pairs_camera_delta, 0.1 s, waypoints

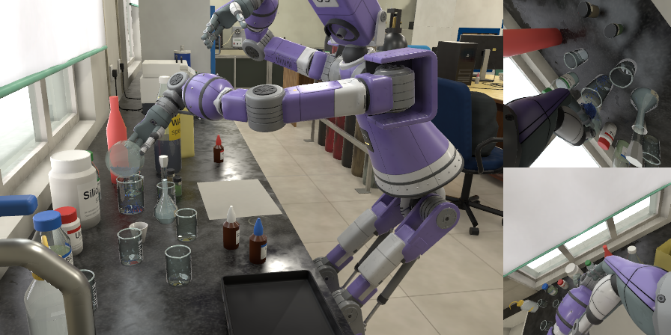R -74 -369 1206, -5 80 -60, -92 20 35, 96, tips 15 -12 123, 21 106 124, 4 106 125, -13 107 122. L -285 -39 1132, -19 61 -77, 68 -48 -55, 0, tips 18 -40 124, 21 -54 126, 5 -48 122, -13 -51 122. Camera 1302, 2 -95 -32

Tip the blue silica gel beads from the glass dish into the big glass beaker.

R: position x=+0 y=+0 z=+0 | L: position x=+0 y=-3 z=+9 rotation rx=-9.7 ry=+0.4 rz=+1.1 thumb thumb_x=+3 thumb_y=-36 thumb_z=-21 index index_x=-3 index_y=+27 index_z=-14 middle middle_x=+0 middle_y=+6 middle_z=-3 ring ring_x=+1 ring_y=+7 ring_z=-3
